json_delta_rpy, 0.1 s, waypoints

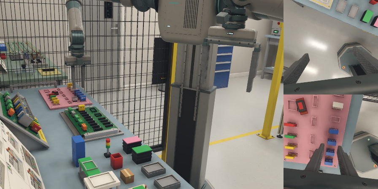R 296 -509 81, 0 0 -100, -87 50 0, 38. L 543 334 298, 0 0 -100, 0 -100 0, 128. Base. Camera 1381 531 514, -82 -48 -30, -52 86 4

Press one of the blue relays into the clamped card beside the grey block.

{"right": {"position": {"x": -7.8, "y": -5.1, "z": -15.1}, "rotation": {"roll": -0.3, "pitch": 0.3, "yaw": 0.0}}, "left": {"position": {"x": -0.3, "y": -0.7, "z": 0.8}, "rotation": {"roll": 0.0, "pitch": -0.1, "yaw": 0.0}}, "base": {"forward": 0.0, "left": -0.2, "turn_left": 0.0}}
